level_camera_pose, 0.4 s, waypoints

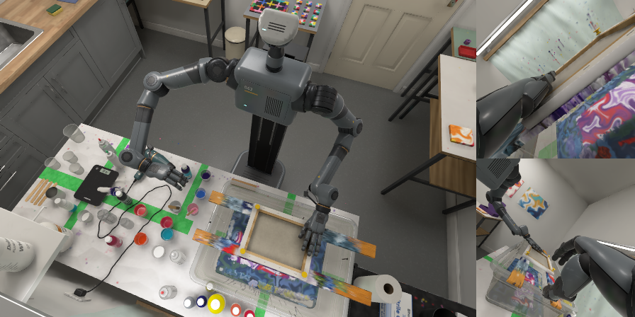R -239 997 403, 58 77 -27, 70 -63 -32, 55, tips 17 11 124, 27 82 125, 6 83 125, -16 82 121. L 331 1175 208, -16 89 -43, 33 46 83, 28, tips 58 -103 73, 33 -143 97, 6 -153 101, -22 -144 97. Base. Camera 1365, 1 89 46, 100 -1 0
R440749351558577473570437468055t500500500i500500500m500500500r500500500 L583794302484589457533546583028t500500500i500500500m500500500r500500500 B500500500

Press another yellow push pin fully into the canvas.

R440750349558577474570437467055t500499500 L584800302484588456531547582028r500500499
